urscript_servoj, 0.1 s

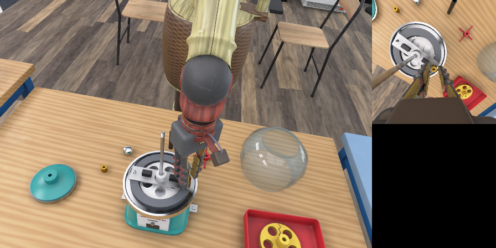R joints -8 37 28 70 0 45 142, 708 100 888, 0 0 -100, -72 69 0, 24. Torso joints 262. Base. Camera 1051 134 1422, -68 -11 -73, -26 96 9
servoj([-0.1462, 0.6397, 0.4932, 1.2130, -0.0011, 0.7864, 2.4789])
rq_move(208)
set_torso([0.262])
set_base([0.000, 0.000, 0.0000])

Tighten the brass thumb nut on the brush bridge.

servoj([-0.1457, 0.6388, 0.4922, 1.2128, -0.0001, 0.7892, 1.9543])
set_base([0.000, 0.000, -0.0002])
